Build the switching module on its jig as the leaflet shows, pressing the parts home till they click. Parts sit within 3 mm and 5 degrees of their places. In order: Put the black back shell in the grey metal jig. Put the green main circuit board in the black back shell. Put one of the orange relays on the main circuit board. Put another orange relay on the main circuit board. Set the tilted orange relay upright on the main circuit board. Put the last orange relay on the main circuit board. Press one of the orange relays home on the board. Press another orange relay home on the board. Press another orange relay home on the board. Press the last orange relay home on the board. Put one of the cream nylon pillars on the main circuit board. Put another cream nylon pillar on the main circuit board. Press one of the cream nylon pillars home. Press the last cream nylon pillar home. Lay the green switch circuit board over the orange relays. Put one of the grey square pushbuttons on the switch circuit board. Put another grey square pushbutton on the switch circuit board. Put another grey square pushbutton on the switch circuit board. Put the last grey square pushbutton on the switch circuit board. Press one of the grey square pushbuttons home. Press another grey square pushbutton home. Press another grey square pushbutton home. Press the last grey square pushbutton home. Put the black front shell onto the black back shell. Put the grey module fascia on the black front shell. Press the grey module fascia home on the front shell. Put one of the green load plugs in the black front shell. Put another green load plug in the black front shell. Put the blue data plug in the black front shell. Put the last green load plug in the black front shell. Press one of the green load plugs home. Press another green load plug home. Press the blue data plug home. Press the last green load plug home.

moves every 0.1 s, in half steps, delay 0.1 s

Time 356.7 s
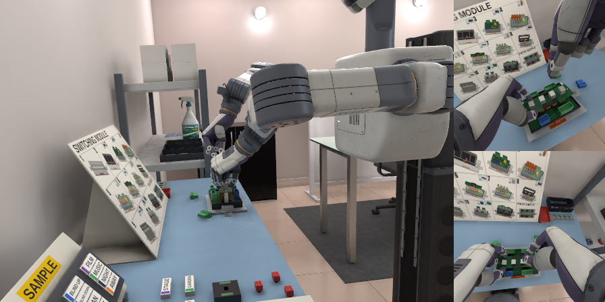C510 R490558503517589459410531530000t515540624i517552626m506544574r490540566l479539559e528491592 L492573490499591542600500504012t514472624i515434626m506457572r490459564l478460558e522510390

R508538483m500500497r500500497e473506473 L500500503m500500502r500501501
Rm500500497r500501498l500500498 Lr500501501
Rm500500497r500501498 Ll500501501
Rl501501499
hold
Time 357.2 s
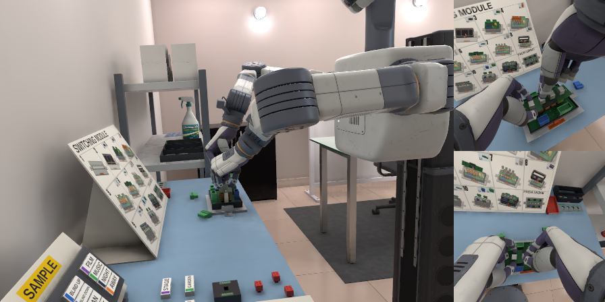C510 R491565500520589459412534531000t515540624i517551625m506544569r490541562l479540556e525491589 L493573490498590543600500504011t514472624i515434626m507457574r490460566l479461559e522511389

Ri501496499m500500499l500500499
R500502500497494503500
R500504500492482512500
R501506501490474518500
R500504503488470522500
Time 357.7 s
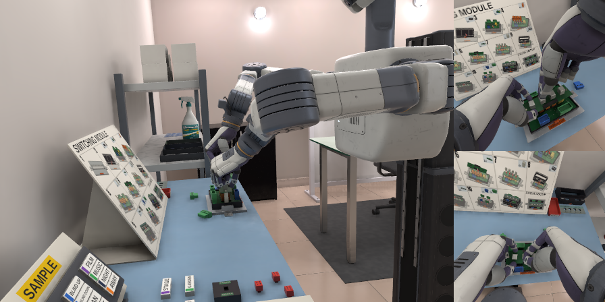C510 R491565499519589458408531523000t515540624i517551625m506544568r490541561l478540555e527494593 L492573490498590543600500504011t514472624i515434626m507457574r490460566l478461559e522511390

R500506500488470522500
R500506500488470519500t500504499
R500506500488470519500
R500506500487470520500
R500508500491476516500t501504499
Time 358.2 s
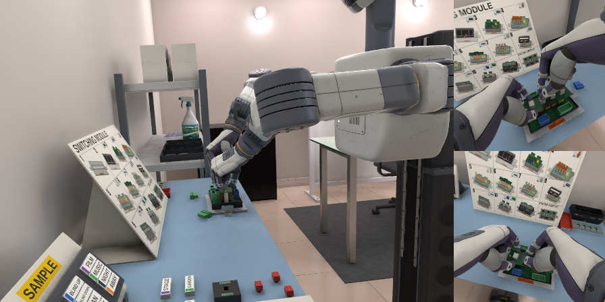C510 R491567499516587453401514494000t515539624i517551625m506544568r490541561l478540555e535500600 L492573490498590543600500504011t514472624i515434626m507457574r490460566l478461559e522511390

R499510501496488507500
R500512500
R500516500
R501516499t500503499i500497499
R501514501
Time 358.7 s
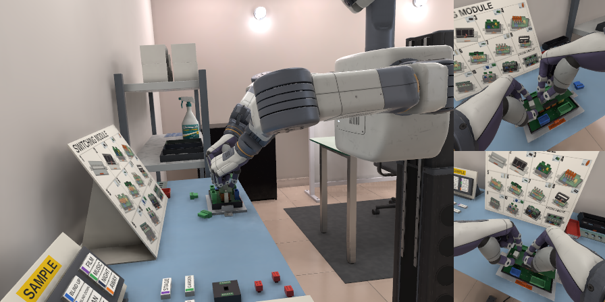C510 R491570499515586452401509485000t515539624i517550625m506544568r490541561l478540555e535502601 L492573490498590543600500504011t514472624i515434626m507457574r490460566l478461559e522511390

R503516500t500505498i501495498r500501499
R503520500t500506498m500500499r500501498l501501499
hold
R504518501
Ri500496499m500500499
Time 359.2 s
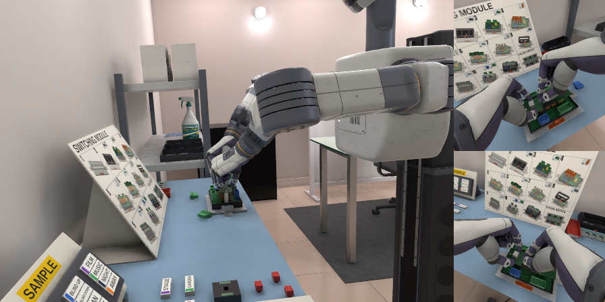C510 R491570499514586451401508485000t516538624i518548625m506544567r490542559l479541554e535503601 L493573490498590543600500504011t514472624i515434626m507457574r490460566l478461559e522511390

Rt500508498
hold
Lt501495500i501506500
L497502503
R503520500 Lt501495500i501506500
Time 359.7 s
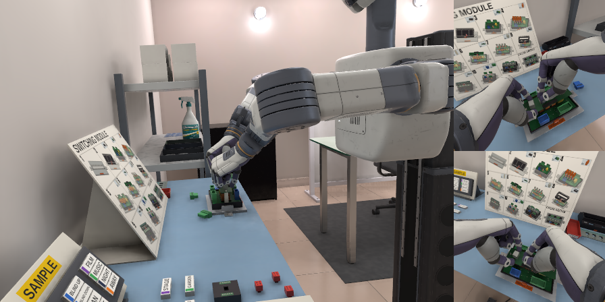C510 R491570499514586451401508485000t516539624i517550625m506544567r490542559l479541554e536503601 L493573491498590543600500504006t515468624i516438626m507457574r490460566l478461559e522511390

Lt500495500i500506500
Lt500496500i500501500
Lt500495500
Lt501494498i502510497
Lt502482493i504524491m500500498r500500498l501500498
L497500500t504471486i507535483m500500497r500500497
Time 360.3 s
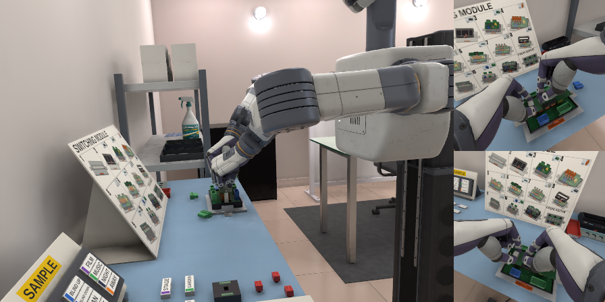C510 R491570499514586451401508485000t516539624i517549625m506544566r490542559l479541554e536503601 L493573491498590543600500504001t515464625i516440626m507456574r490460566l478461559e522511390

L497496500t504467483i507536480m500500497l501500497
L499494501i507535481m500500497r500500497l501500497
L499492501m500500497r500500497
L497490500m500500497r500500497l500500498
Lm500500497r500500497l500500498
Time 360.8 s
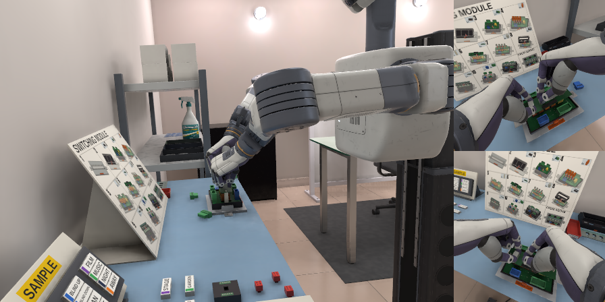C510 R491570499514586451401508485000t516539624i517549625m506544566r490542559l479541554e536503601 L492573491498590543600500504000t515463624i516442626m507456569r490460561l479461555e522511390

hold
Lm500500497r500499497l500499498
hold
hold
L500488500t505467483m500499497r499499499l500499499
hold
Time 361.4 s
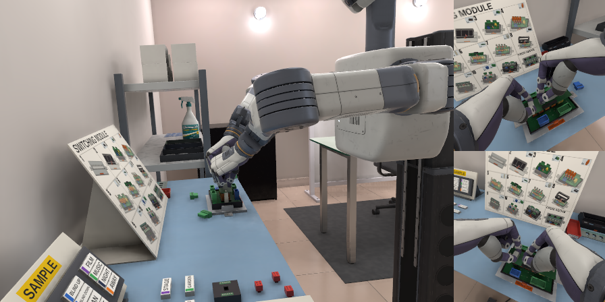C510 R491570499514586451401508485000t516539624i517549625m506544566r490542559l479541554e536503601 L492572491498590543600500504000t515464624i516442626m507456565r490459558l479460552e522511390

L499488499
Lr500499499l500499499
hold
hold
hold
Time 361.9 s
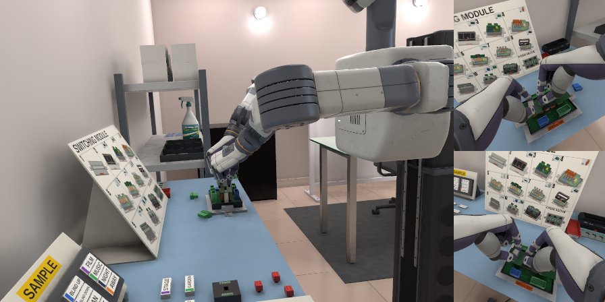C510 R491570499514586451401508485000t516539624i517549625m506544566r490542559l479541554e535503601 L492570491498590543600500504000t515463624i516442626m507455563r490458556l478458551e522510390

hold
L497506500
hold
hold
hold
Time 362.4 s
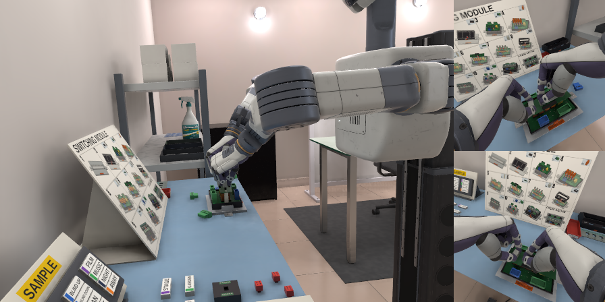C510 R491570499514586451401508485000t516539624i517549625m506544566r490542559l479541554e536503601 L492571491498590543600500504000t515463624i516442626m507455563r490458556l478458551e522510390

L499502499500492500500e497498506
Re494502497 L499502499501484501500e492500515
L500500500501480501500t506468484r500499499
L500500500501480499500
L499502501501486499500
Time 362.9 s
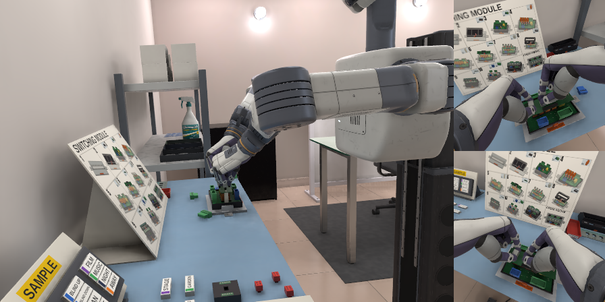C510 R491570499514586451401508485000t516539624i517549625m506544566r490542559l479541554e535502601 L492571491493590543599501515000t515463624i516442626m507455563r490458556l478458551e521510392

L499502501
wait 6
L497500500
hold
hold
L497502500
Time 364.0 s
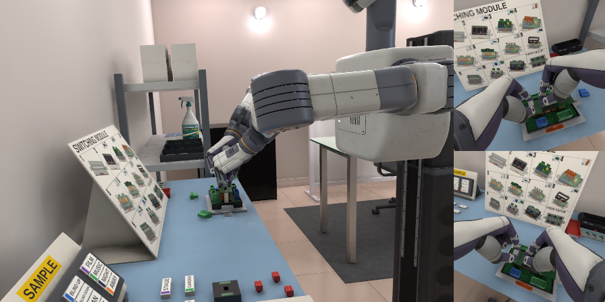C510 R491570499514586451401508485000t516539624i517549625m506544566r490542559l479541554e535502601 L492571491491590543598500519000t516463624i516442626m507455563r490457556l478458551e521511393

L497504500
L497506500
L497508500
L497508500
L497506500
hold
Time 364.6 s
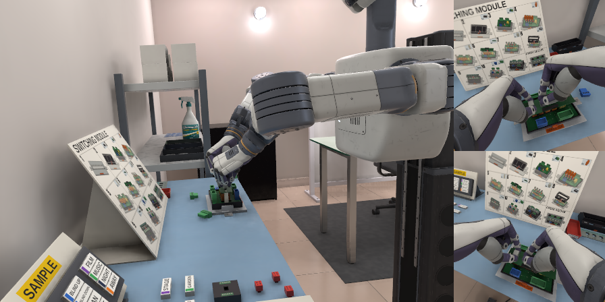C510 R491570499514586451401508485000t516539624i517549625m506544566r490542559l479541554e535502601 L492572491491590543598500519000t516463624i516442626m507455563r490457556l478458551e521512393

hold
L497508500
L497512500
L497512500
L497512500
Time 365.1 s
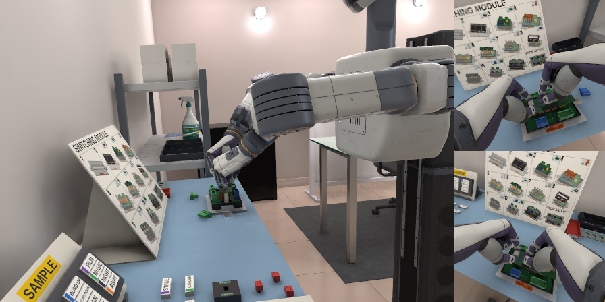C510 R491570499514586451401508485000t516539624i517550625m506544566r490542559l479541554e535502601 L492573491491590544598500519000t516463624i516442626m507455563r490457556l478458551e521513393

L497516500
L497518500
L497520500
hold
L499520501
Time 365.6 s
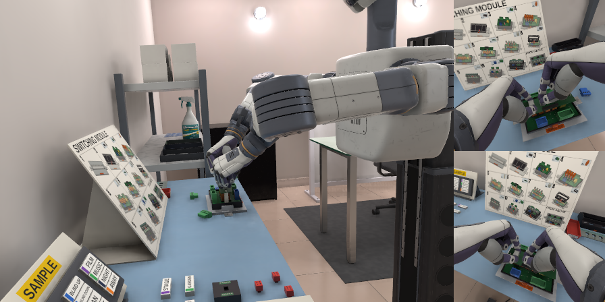C510 R491570499514586451401507485000t516539624i517550625m506544566r490542559l479541554e535502601 L492573491490589544598501519000t517463624i516442626m507455563r490457556l478458551e521513393

hold
hold
L497514500
L496508502
L497504503
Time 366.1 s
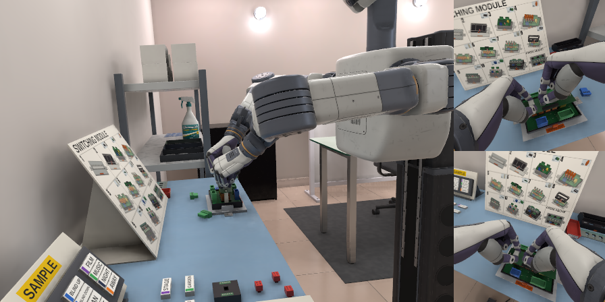C510 R491570499514586451401507485000t516539624i517550625m506544566r490542559l479541554e535502601 L492573491491589544598501519000t517463624i516442626m507455563r490457556l478458551e521513393

L497500503
L499498501
L497498500
L497498500
hold
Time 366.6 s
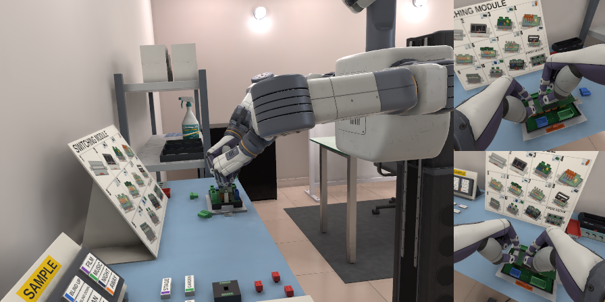C510 R491570499514586451401508485000t516539624i517550625m506544566r490542559l479541554e535502601 L492572491491590543598500519000t517463624i516442626m507455563r490457556l478458551e521513393

hold
hold
L496500502500506500500t504464481i508538478e501490493
L496500502500512500500t504464480i508539476e502488491
L497504500500510500500
L499508499
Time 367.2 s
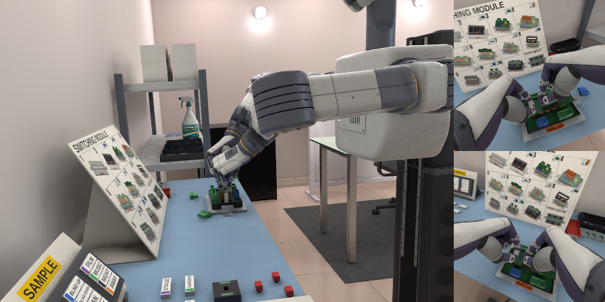C510 R491570499514586451401508485000t516539624i517550625m506544566r490542559l479541554e535502601 L492572491493590544599501514000t516463624i516442626m507455563r490457556l478458551e522511392

L497512500500502500500
L497514500
L497516500
L499522501
L499524501
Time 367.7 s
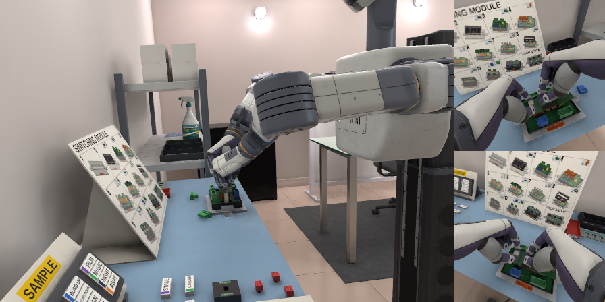C510 R491570499514586451401507485000t516539624i517550625m506544566r490542559l479541554e535502601 L492573491493589544599502512000t517463624i516442626m507455563r490457556l478458551e522513391

L497528500
L497530500
L497530500
hold
hold
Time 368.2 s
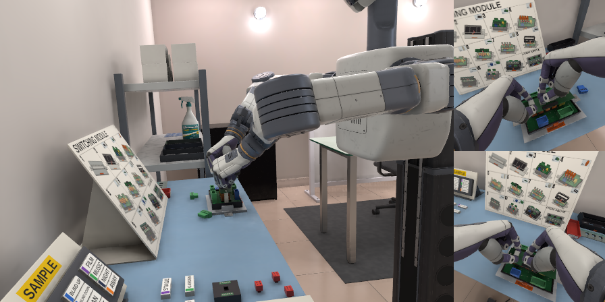C510 R491570499514586451401507485000t516539624i517550625m506544566r490542559l479541554e535502601 L492574491492589545599502512000t518463624i516443625m507455563r490457556l478458551e522514391

L499520501t502468484i507534481
L499512501t501471487i506531485
L499508501t500474489i505528487
L499502501t500476490i505526488
L499500501t501477491i505525489e497488506
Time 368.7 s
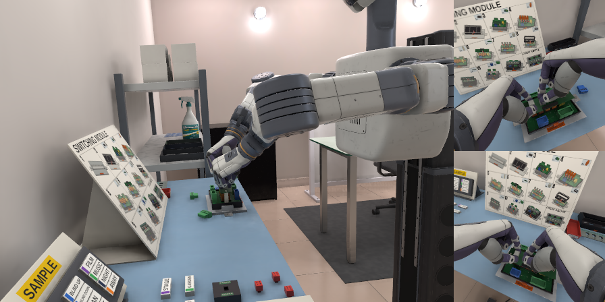C510 R491570499514586451401508485000t516539624i517550625m506544566r490542559l479541554e535502601 L492573491493589544599501512000t517464624i516442626m507455563r490457556l478458551e522513391

L499498501t501478491e497486506
Lt502479492i505524490e499494504
Li504523490
hold
hold
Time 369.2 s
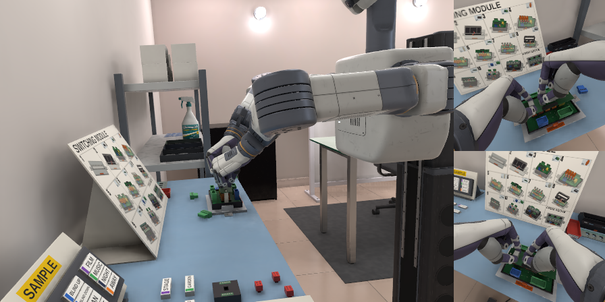C510 R491570499514586451401508485000t516539624i517550625m506544566r490542559l479541554e536503601 L492573491494590544599501513000t516464624i517442626m507455563r490457556l478458551e522511392

L497498500t502480492i502522490
L497496503t503480492
L497496503
hold
hold
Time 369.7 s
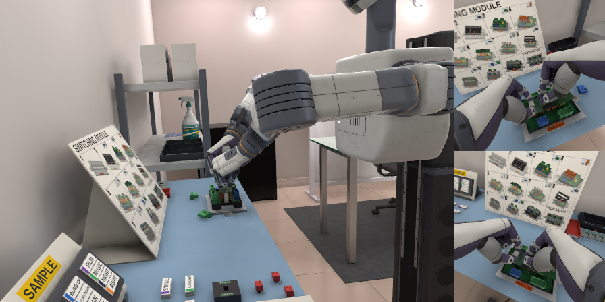C510 R491570499514586451401508485000t516539624i517549625m506544566r490542559l479541554e536503601 L492573490494590544599501513000t516464624i519443626m507455563r490457556l478458551e522511392

L497500503t504480493
L497502503
L497502503
Lt505479492i501521491
hold
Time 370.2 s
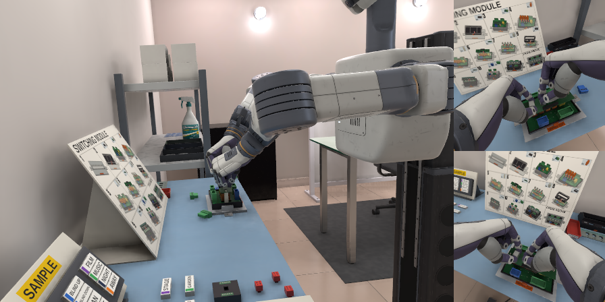C510 R491570499514586451401508485000t516539624i517550625m506544566r490542559l479541554e536503601 L492573490494590544599501513001t516465624i519443626m507455563r490457556l478458551e522511392

Lt505479492i502520492
hold
hold
L497502500500506500500
L499502499500512500500
